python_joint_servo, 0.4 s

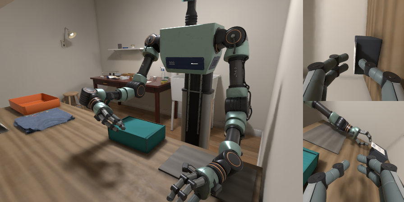R joints 30 2 71 71 -91 -21, 590 -39 952, 7 93 -36, 86 13 49, 14, tips 0 -16 145, 12 15 147, -12 15 147. L joints 15 11 62 132 -24 -123, 706 273 878, 97 -26 0, 1 0 -100, 20, tips 0 19 146, 12 -18 146, -12 -18 147. Torso joints 723. Base. Camera 975 410 1230, -76 -58 -29, -60 80 -2
right.servo_j([0.521, 0.042, 1.235, 1.233, -1.580, -0.361])
right.gripper.move(0.014)
right.move_thumb(0.000, -0.016, 0.145)
right.move_index(0.012, 0.015, 0.147)
right.move_middle(-0.012, 0.015, 0.147)
left.servo_j([0.255, 0.197, 1.090, 2.304, -0.419, -2.150])
left.gripper.move(0.020)
left.move_thumb(0.000, 0.019, 0.146)
left.move_index(0.012, -0.018, 0.146)
left.move_middle(-0.012, -0.018, 0.147)
torso.move(0.723)
base.move(0.000, 0.000, 0.000)

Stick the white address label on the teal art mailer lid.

right.servo_j([0.520, 0.042, 1.238, 1.234, -1.580, -0.361])
right.move_thumb(0.000, -0.017, 0.146)
left.servo_j([0.401, 0.190, 0.872, 2.364, -0.484, -2.240])
left.move_thumb(0.000, 0.020, 0.146)
left.move_index(0.012, -0.018, 0.147)
